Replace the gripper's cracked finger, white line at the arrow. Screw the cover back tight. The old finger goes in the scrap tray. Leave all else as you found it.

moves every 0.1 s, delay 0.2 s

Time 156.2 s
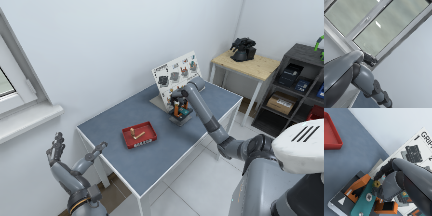C542 R521675455504600508421498561007t518532623i525568626m506544575r487540567e582678380 L446596324508501600599514492096t517513622i529394623m506393625r482393621e484675229

R484500496i500498500 L501500500
R482499485e490504494
R488499481i500501500 L499500498
R498500482t507506500i500501500
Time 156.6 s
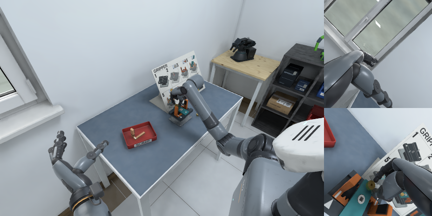C542 R520675460504600508422498562008t514528624i525561625m506544575r487540567e580676383 L447596326508501600599514492096t517513622i529394623m506393625r482393621e484675229

R507500490t508509499 L498501497
R515500503t504507499 L499500498
R516500513t500501500
R512500520 L501499503
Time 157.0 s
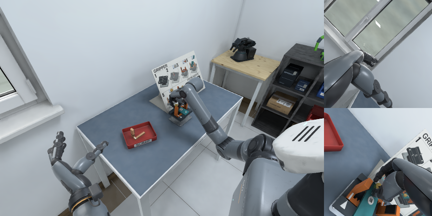C542 R519675453504600508422498562007t517530624i525562625m506544575r487540567e580679379 L447596325508501600599514492096t517513622i529394623m506393625r482393621e484675229

R503501517i499494499
R492500508i499493499 L502500502
R484499496i500498500
R483499485
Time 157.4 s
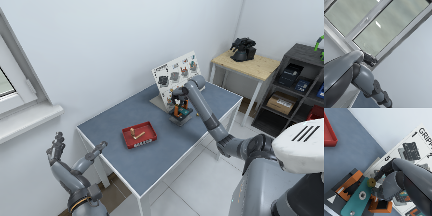C542 R522675460504600508421498562006t517531624i525563625m506544575r487540567e581677382 L447596325508501600599514492096t517513622i529394623m506393625r482393621e484675229

R488500480i500501500 L499500498
R497500481
R506499490t508508499 L497500497
R515500504t504506499 L498500498
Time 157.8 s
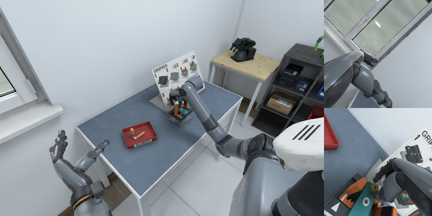C542 R519675456504600508422498562012t511524624i525561625m506544575r487540567e580678381 L448596326509501600599515491096t517513622i529394623m506393625r482393621e484675229

R516501514t501501500 L501500501
R510500519t499499500 L502500502
R505500517t498499500 L502499503
R502500509i499494498
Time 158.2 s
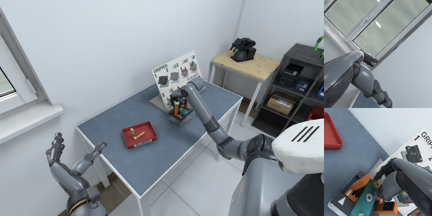C542 R521675455504600508421498561007t518531624i525567626m506544575r487540567e581678380 L446596324508501600599514492096t517513622i529394623m506393625r482393621e484675228

Ri500498500
Ri500501500
R498499498i500501500 L500500498
Rt500495500i500506500
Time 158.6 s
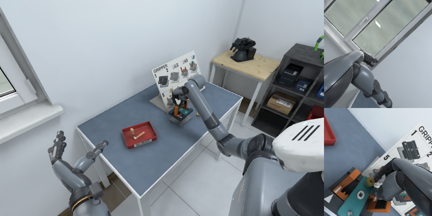C542 R523675460504600508422498562005t517531624i525561625m506544575r487540567e581677382 L447596325508501600599514492096t517513622i529394623m506393625r482393621e484675229

R499500500500499500500t500493500i501508500
R499500499499497501500t500493500
R498500497497494502500
R496500496496491503500i500501500 L500500500
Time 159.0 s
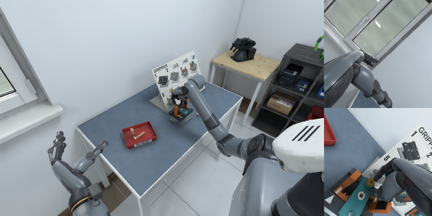C542 R523675460504600508421498562012t517527624i525566625m506544575r487540567e581677382 L447596325508501600599514492096t517513622i529394623m506393625r482393621e484675229

R495500495495488503500
R496501496495489503500
R498501497497492502500
R499500498
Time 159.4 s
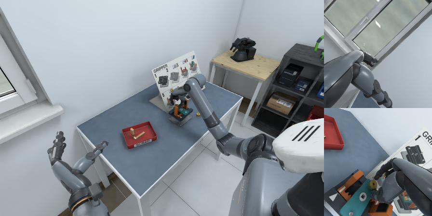C542 R521675458500600503414498551017t516523624i526570625m506544575r487540567e580675383 L447596325508501600599514492096t517513622i529394623m506393625r482393621e484675229

R499500499499499500500
hold
R500500500
hold
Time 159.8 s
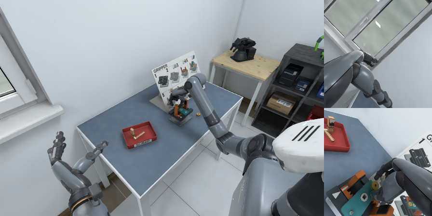C542 R520675457498600500410498545017t516523624i526570625m506544575r487540567e580675384 L447596325508501600599514492096t517513622i529394623m506393625r482393621e484675229

Rt500506500i499495500
hold
Rt500506500i499495500
R500500499500501501500t501500500i499495500
R499500500i500495500
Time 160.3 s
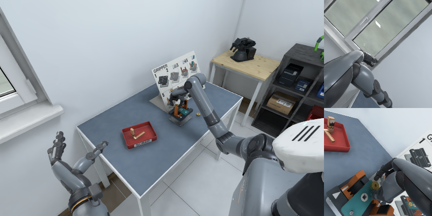C542 R520675457498600499410498545013t516525624i525566625m506544575r487540567e580675384 L447596325508501600599514492096t517513622i529394623m506393625r482393621e484675229

R499500500500501500500i499494500
Rt501511498i500493498m500500499r500500499
Rt502521494i499486494m500500497r500500497
R500500500500501500500t502525493i498483492
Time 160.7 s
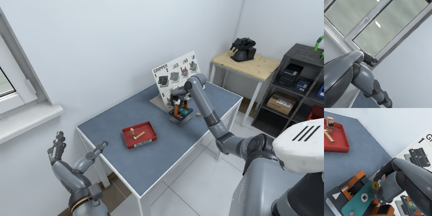C542 R520675457497600499411498546012t517524624i525562625m506544575r487540567e580675384 L447596325508501600599514492096t517513622i529394623m506393625r482393621e484675229

R500500500500503500500t503523493m500500497r500500497
R500499500500506500500t504524493i498481492m500500497r500500497
R500499500500511500500t505526492i498479491m500500497r500500497
R500499501501515500500t506525492m500500497r500500497
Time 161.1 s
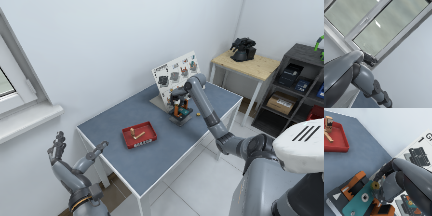C542 R520675457497600499412498548008t514528623i525561624m506544572r487540564e580675383 L447596325508501600599514492096t517513622i529394623m506393625r482393621e484675229

R500499501501516500500m500500497r500500497
R500499500500516500500t508525492m500500497
R500500500500516500500m500500497r500501497
R500500500500514500500
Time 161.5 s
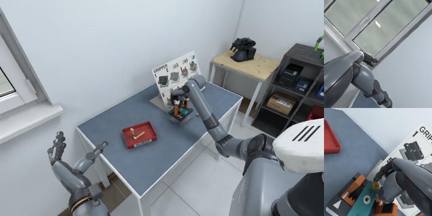C542 R520675457497600500423498564007t512528623i525561624m506544568r487540560e579677381 L447596325508501600599514492096t517513622i529394623m506393625r482393621e484675229

R500499500500510500500t509525492m500500497
R500499500500506500500t510525492m500501498r500501499
hold
R500500500
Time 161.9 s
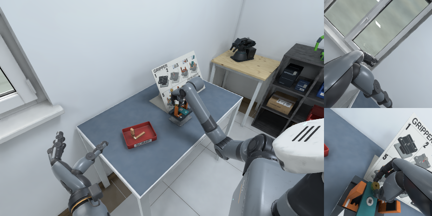C542 R520675457498600500437498578007t512529623i525560624m506544565r487541557e578679379 L447596325508501600599514492096t517513622i529394623m506393625r482393621e484675229

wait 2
Rt506513497i499489496
Rt500499500i500499500
Ri500501500
Rt500499500i500502500
R500499500t501499500i500502500
R500497500t501498500i500503500
R500494500t503493500i501508500m500499504r500499504
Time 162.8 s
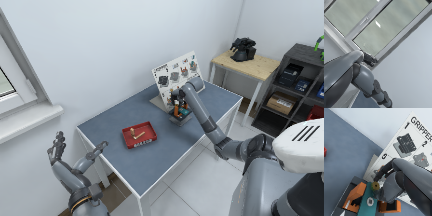C542 R520675457498600500439498579011t511526623i525562625m506545564r487542557e578679379 L447596325508501600599514492096t517513622i529394623m506393625r482393621e484675229

R500492500t505493500m500500506r500498506
R500492500t504496500m500500506r500498506
R501493500i500503500m500500506r500499506
Rt501501500m500500505r500500504
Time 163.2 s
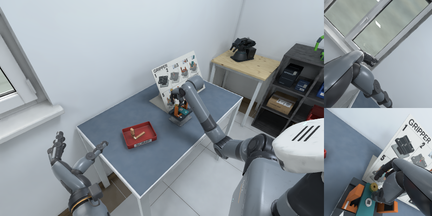C542 R520673457498600500439498579020t515520623i526570625m506544568r487540561e577678380 L447596325508501600599514492096t517513622i529394623m506393625r482393621e484675229

Rm500499504
Rt501501500
Rr500500501
R500498499t500499500i500501500
R500489499t500499500
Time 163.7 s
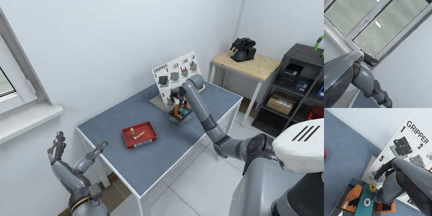C542 R520671457498600500439498579021t516521623i526572625m506544574r487540566e577677381 L447596325508501600599514492096t517513622i529394623m506393625r482393621e484675229

R502480500
R513475500500499499500
R526475500
R538484501501498500500
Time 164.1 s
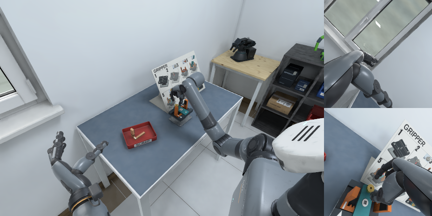C542 R521667457498600500439498579022t517520623i526573625m506543574r487540567e576676382 L447596325508501600599514492096t517513622i529394623m506393625r482393621e484675229

R546495501501498499500
R549500501500498499500
R548504501500498499500
R541514501
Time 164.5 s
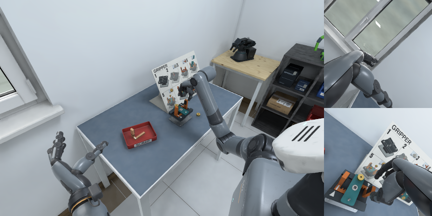C542 R536660457499600502437498577022t517520623i526573625m506543574r487540567e582675384 L447596325508501600599514492096t517513622i529394623m506393625r482393621e484675229

R533525500500499499500
R521534500
R510540500500499499500
R502543500
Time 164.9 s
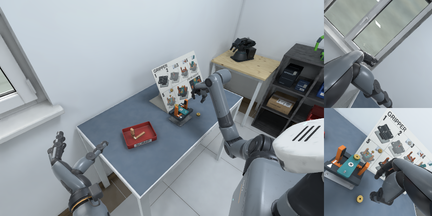C542 R554666458499600502435498576022t517520623i526573625m506543574r487540567e591679379 L447596325508501600599514491096t517513622i529394623m506393625r482393621e484675229

R500541500
R500530500501500500500
R500517500
R500507499
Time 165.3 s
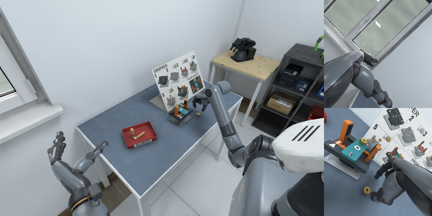C542 R557684458500600502434499575022t517520623i526573625m506543574r487540567e594685370 L447596325508501600599514492096t517513622i529394623m506393625r482393621e484675229

hold
R500500500
hold
R500500500
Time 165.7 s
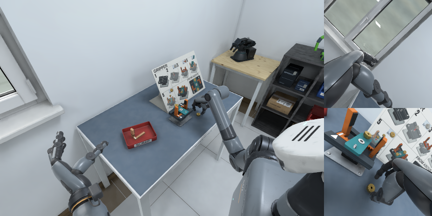C542 R557689457500600503434498575022t517520623i526573625m506543574r487540567e595687367 L447596325508501600599514492096t517513622i529394623m506393625r482393621e484675229

R500502500
R500504500
R501505500e497501498
R501505500
R500505500
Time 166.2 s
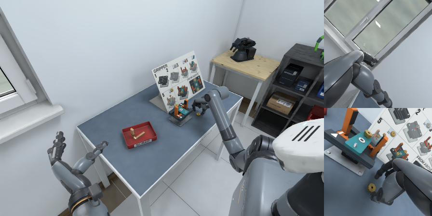C542 R557690458500600503434498575022t517520623i526573625m506543574r487540567e595687367 L447596325508501600599514492096t517513622i529394623m506393625r482393621e484675229

R500505500
R500505500
R500505500
R500505499
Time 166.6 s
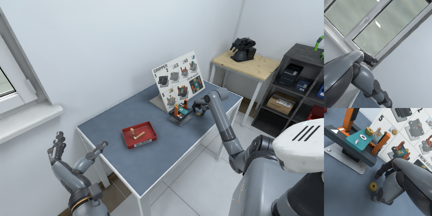C542 R557692458500600503434498575022t517520623i526573625m506543574r487540567e594687366 L447596325508501600599514492096t517513622i529394623m506393625r482393621e484675229

R500505499
R500505500
R500505500
R500500500
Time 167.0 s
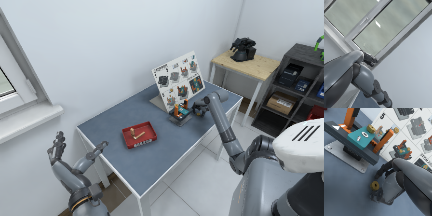C542 R557695457500600503434498575022t517520623i526573625m506543574r487540567e594688365 L447596325508501600599514492096t517513622i529394623m506393625r482393621e484675229

hold
hold
hold
hold
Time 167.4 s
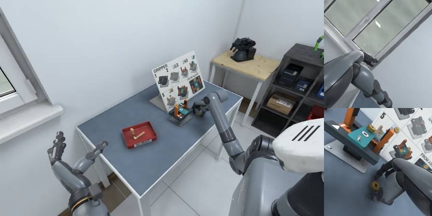C542 R557695457500600503434498575022t517520623i526573625m506543574r487540567e594688365 L447596325508501600599514492096t517513622i529394623m506393625r482393621e484675229

hold
R500500500500499500500t500502500i500499500
Rt500505500i499496500
hold
Rt500504500i499496500
Rt500504500i499496500
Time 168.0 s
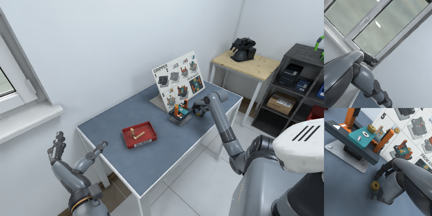C542 R557695457500600503434498575018t517522623i526570625m506543574r487540567e594688365 L447596325508501600599514492096t517513622i529394623m506393625r482393621e484675229

Rt500504500i499496500
Rt500504500i499496500
Rt500504500i499496500
Rt500499500i499496500
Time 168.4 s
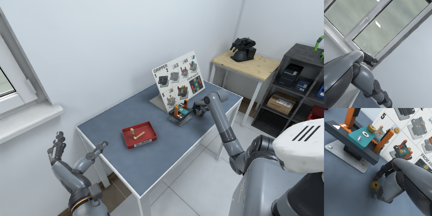C542 R557695457500600503434498575012t516526624i525566625m506543574r487540567e594688365 L447596325508501600599514492096t517513622i529394623m506393625r482393621e484675229

Rt501503499i500498499
Rt501509498i499492498m500500498r500500498
Rt502516496i499488495m500500497r500500497
Rt502516496i499486495m500500497
Rt502516496i499485495m500500497r500500497
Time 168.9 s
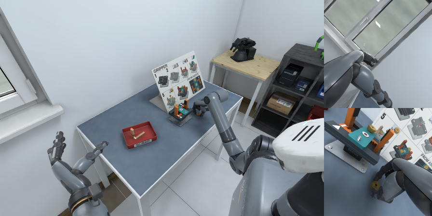C542 R557695457500600503434498575010t517527623i525563625m506543574r487540567e594688365 L447596325508501600599514492096t517513622i529394623m506393625r482393621e484675229

Rm500500497r500500497
R500499500i499486495m500500497
R500495500m500500497r500500497
R500480500500498500500
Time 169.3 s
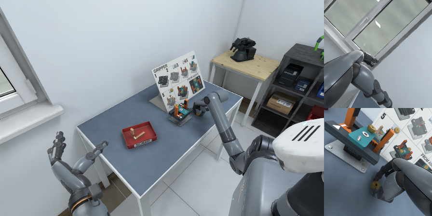C542 R557695457500600503434498575008t515529623i525563625m506544570r487540563e594688365 L447596325508501600599514492096t517513622i529394623m506393625r482393621e484675229

R500464500500496500500t504515496m500500497r500500497
R500453500500495500500
R497450498500493500500
R487454492500489500500m500501498r500501499
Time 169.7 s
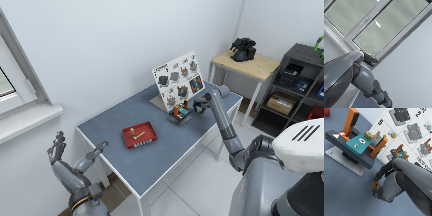C542 R557686458500600503432498573008t515529623i525562624m506544567r487540559e594686369 L447596325508501600599514492096t517513622i529394623m506393625r482393621e484675229

R475463486500485500500e497484521
R464477481500481500500e510486516
R458492477500479500500r500501499e520487511
R461507478500480500500e517493504
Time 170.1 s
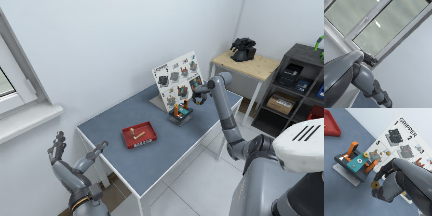C542 R551667455499600503421498561008t515529623i525562624m506544564r487541558e593679379 L447596325508501600599514492096t517513622i529394623m506393625r482393621e484675229

R468517481499484501500e507500498
R482518489499490501500e501505495
R494515496500495501500
R500509500
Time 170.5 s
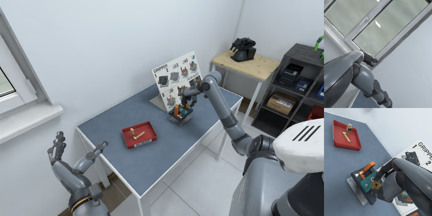C542 R535668445499600503407498536008t515529623i525562624m506545564r487542557e599675382 L447596325508501600599514492096t517513622i529394623m506393625r482393621e484675229

hold
hold
hold
hold
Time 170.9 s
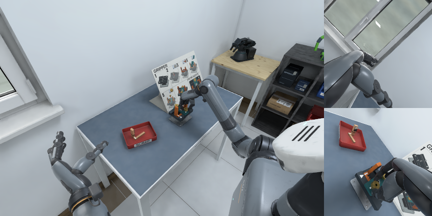C542 R533672444498600503405497532008t516529623i525562624m506545564r487542557e599677380 L447596325508501600599514492096t517513622i529394623m506393625r482393621e484675229

R501501500
R501502499499501500500
R501503499
R500503499
R500503500
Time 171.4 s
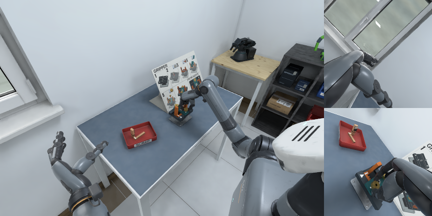C542 R534673444498600502406497533008t516529623i525562624m506545564r487542557e599677380 L447596325508501600599514492096t517513622i529394623m506393625r482393621e484675229

R500503500
R500504500
R500503500
R500502500
